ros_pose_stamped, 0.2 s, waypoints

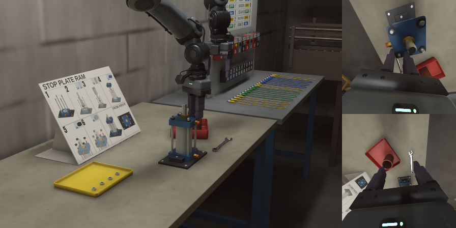R 304 -311 255, 0 0 -100, -100 0 0, 76. L 273 -31 161, 0 0 -100, 90 -43 0, 25. Base. Camera -311 1336 564, 43 -86 -26, -89 -45 1
right_pose: {position: {x: 0.3036, y: -0.3111, z: 0.2547}, orientation: {x: -0.708, y: 0.706, z: 0.000, w: 0.000}}
right_gripper: {position: 0.0757}
left_pose: {position: {x: 0.2729, y: -0.0312, z: 0.1606}, orientation: {x: -0.845, y: -0.535, z: 0.000, w: 0.001}}
left_gripper: {position: 0.0254}
base: {forward: 0.0000, left: 0.0000, turn_left: 0.000}

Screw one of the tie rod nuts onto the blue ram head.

right_pose: {position: {x: 0.3035, y: -0.3112, z: 0.2545}, orientation: {x: -0.708, y: 0.706, z: 0.000, w: 0.000}}
left_pose: {position: {x: 0.2734, y: -0.0320, z: 0.1746}, orientation: {x: -0.845, y: -0.535, z: 0.001, w: 0.000}}
left_gripper: {position: 0.0312}
base: {forward: 0.0000, left: -0.0001, turn_left: 0.000}
